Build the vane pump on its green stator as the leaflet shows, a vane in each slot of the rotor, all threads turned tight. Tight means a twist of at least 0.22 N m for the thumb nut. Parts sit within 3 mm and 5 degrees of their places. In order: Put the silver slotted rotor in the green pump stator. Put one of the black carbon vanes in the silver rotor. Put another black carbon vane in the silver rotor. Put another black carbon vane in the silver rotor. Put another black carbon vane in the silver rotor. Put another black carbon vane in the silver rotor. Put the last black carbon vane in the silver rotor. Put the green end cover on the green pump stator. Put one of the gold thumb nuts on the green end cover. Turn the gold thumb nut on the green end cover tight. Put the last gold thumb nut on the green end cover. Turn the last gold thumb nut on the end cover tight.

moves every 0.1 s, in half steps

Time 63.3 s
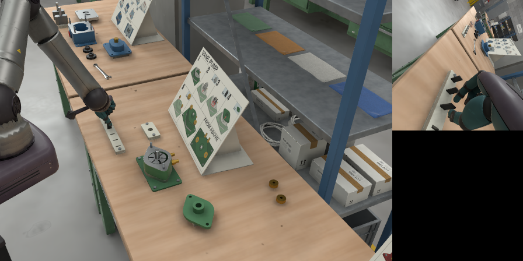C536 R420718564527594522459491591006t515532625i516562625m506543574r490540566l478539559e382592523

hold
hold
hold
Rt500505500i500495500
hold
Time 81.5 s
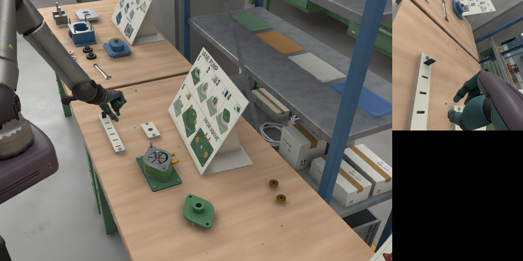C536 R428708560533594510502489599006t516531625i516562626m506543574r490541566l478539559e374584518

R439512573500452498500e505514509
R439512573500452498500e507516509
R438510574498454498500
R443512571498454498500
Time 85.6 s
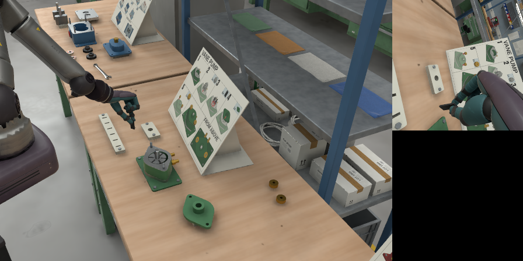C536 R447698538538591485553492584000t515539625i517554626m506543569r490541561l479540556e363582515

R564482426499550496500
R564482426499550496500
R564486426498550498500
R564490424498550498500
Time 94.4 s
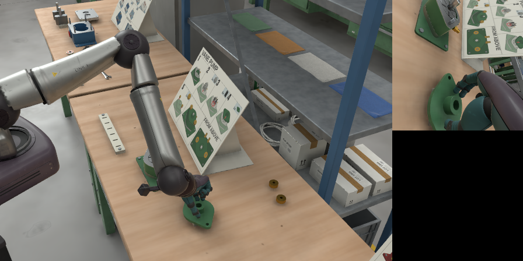C536 R505718457533595497509500600050t515514624i523579626m506579625r490541565l479539559e460609487

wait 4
R496498499
hold
hold
hold
Rt500505500i500495500m500495500
hold
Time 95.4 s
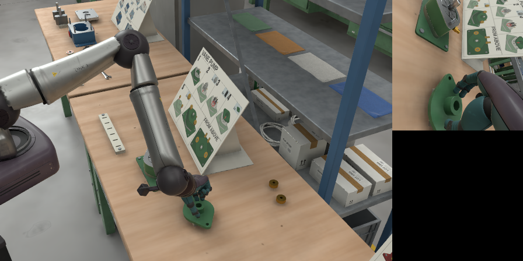C536 R504718457533595497509500600048t515515624i523578626m506578625r490541565l479539559e459609487

Ri500495500m500495500
Rt500504500i500495500m500495500
Rt500504500i500495500m500495500
Rt500504500i500495500m500495500
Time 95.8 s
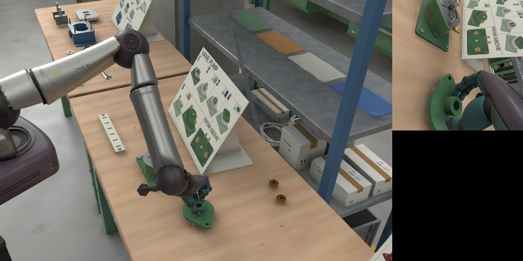C536 R504718457532595497509500600035t515521624i523571626m506571625r490541565l479539559e459609487

Rt500504500i500494500m500495500
Rt500505500i500499500m501500500
Rt500505499i500497499m500498499
Rt501515496i499493498m500493497r500500498l500500498
Rt502524492i499487496m499487495r500500497
Rt502526491i498486496m499487495l501500497
Rt502526492i498485496m499486495r500500497
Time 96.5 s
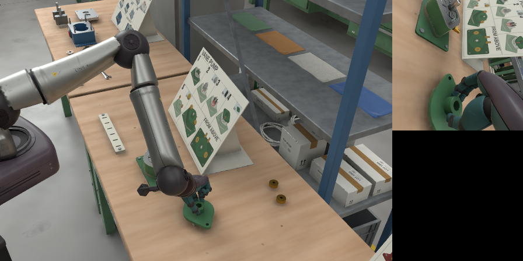C536 R504718457532595497509500600028t515525624i524568625m506568625r490541563l479539557e459609487

Rr500500497l501501497
hold
R498490500i499486496r500500497l500500498
R498480500m500488495l500500498
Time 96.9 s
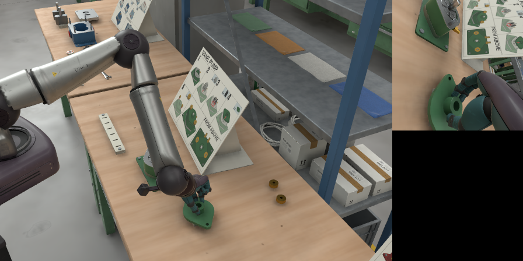C536 R504718457532595497509500600028t515524624i524568625m506568625r490541559l479540554e459609487

R500468500
R497458504r500501498l500501498
R487446516
R474436534
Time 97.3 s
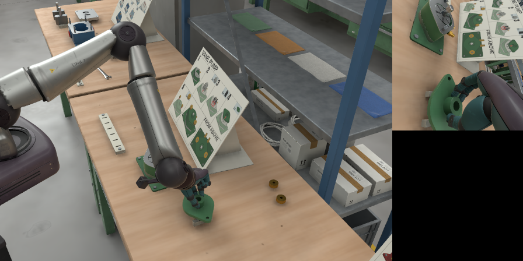C536 R504711458533595497509500600028t515524624i524567625m506568625r490541557l479541552e457604488

R457428559r499501499l500501499
R444428577
R433438592e410430563
R428450599
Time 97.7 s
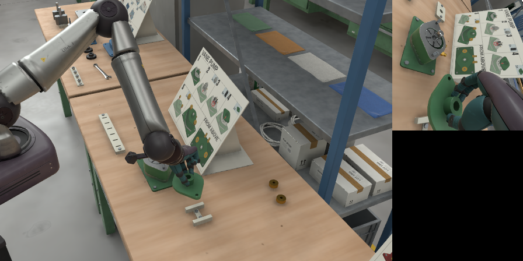C536 R496701469533594497509500600028t515524624i524567625m506568625r490542556l478542551e446592496

R425466605
R422476608
R422484608e396458547
R422488608e395464541
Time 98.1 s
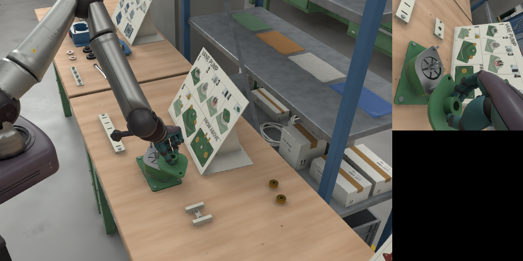C536 R483697489533594497509500600028t515524624i524567625m506568625r490542556l478542551e430583506

R423492604e396468535
R428494599
R442502577
R460508554t503527491i497486496m500488496r500501499
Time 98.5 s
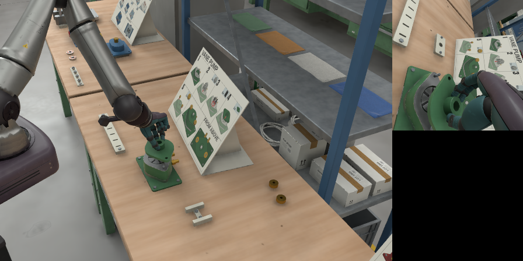C536 R472696505533594497509500600028t515524624i524567625m506568625r490542556l478542551e414578511

R479510527
hold
hold
hold
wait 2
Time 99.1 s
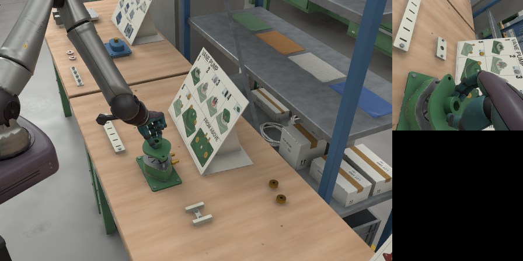C536 R470698507533595497509500600028t515525624i523568625m506568625r490543556l478542551e411578512

hold
R501498496
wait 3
R500504498502500500500
R500510498502500502500
R500518498
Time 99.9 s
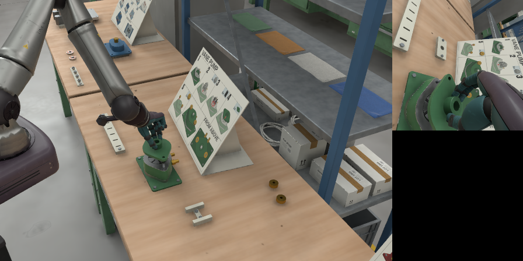C536 R470699507532595497509500600028t515525624i523568625m506568625r490543556l478542551e412579512

R500520498
R498524498
R498526498
R498524498
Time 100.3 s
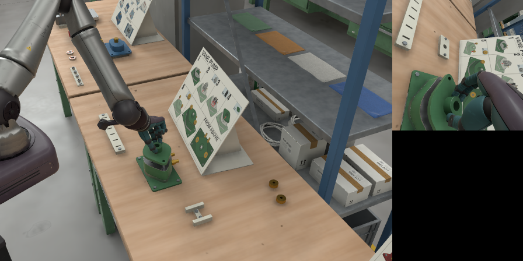C536 R470703507531595497509500600028t515525624i523568625m506568625r490543556l478542551e414583514

R500520498
R500518498
R500516498
R498514498
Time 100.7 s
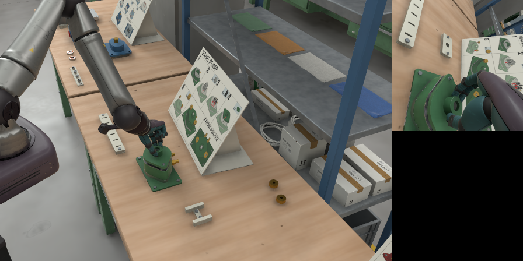C536 R470706507532595498509500600028t516525624i523568625m506568625r490543556l478542551e416586515

R498514498
hold
hold
hold
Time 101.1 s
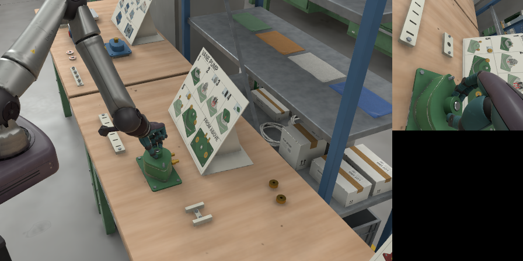C536 R470708507532595498509499600029t515524624i523568625m506568625r490543556l478542551e416588515

R500502498t501520494i499489497m499490496
Rt500507499i500496499m500497499
Rt500499500i500501500m500501500
Rt500497500i500503500m500503500
R501502496t501496500i500505500m500505500
Rt500492500i500509500m500509500r500499504l500499504
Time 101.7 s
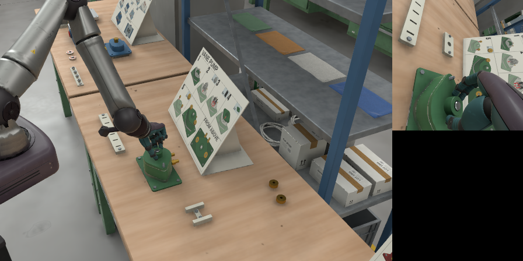C536 R470708507532595497509500600037t515520624i524572625m506572625r490543556l478542551e417588515

Rt500494500i500507500m500507500r500499503l500499503
Rt500497500i500503500r500498506l501498506
R500496498l500499503e495502503
R503478496l500500503e490486496
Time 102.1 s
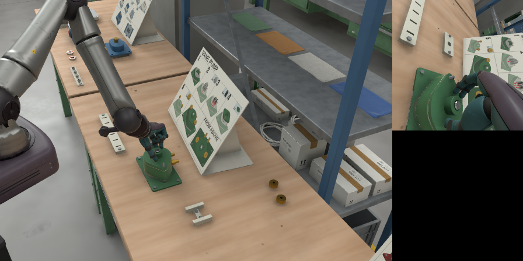C536 R470708507532595497509500600047t515516624i524577625m506578625r490540562l478539557e417588516

R509462493502502500500m500499500r500500502l500500502
R536458480504510503500r500500502
R565468463503518507500r500500502
R596482448505526509500r500500502l501500501e567498467
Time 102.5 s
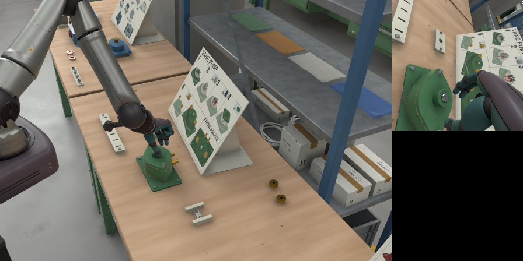C536 R477702504530595497515498599046t515516624i524577625m506577625r490540564l478539558e418584513

R614490441506530511500r500500502e580510463
R621494436506534511500e584518460
R623496436506534511500e583520458
R626498441506534511500e579524457
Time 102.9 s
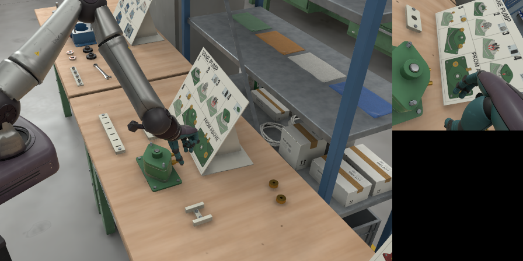C536 R496702494522597495534497594046t515516624i524577625m506577625r490540566l479539559e432586506

R627502447506534511500
R631506458507534509500
R632510466507536509500
R634514477507536509500
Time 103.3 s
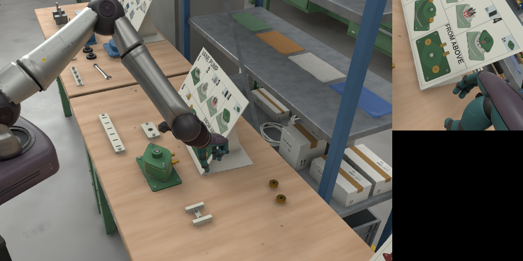C536 R518703487515599495552496585046t515516624i524577626m506577625r490540566l479539559e444591498

R635518485507536509500
R635520495507534509500e559568466
R633524503507534509500
R632526509507532509500
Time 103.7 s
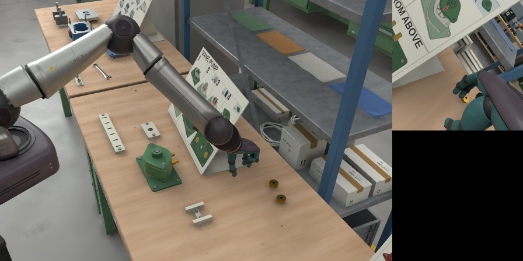C536 R540707486507600496568498574046t515516624i524577626m506577625r490540566l479539559e454601492

R632528513507532509500
R629528515507532509500
R620530513507530507500
R587536511505524505500
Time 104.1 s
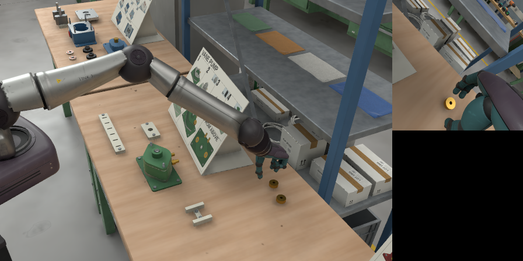C536 R561712487501600499580500561046t515516624i524577626m506577625r490540566l479539559e463617484

R553540509
R521530508
hold
R500504502
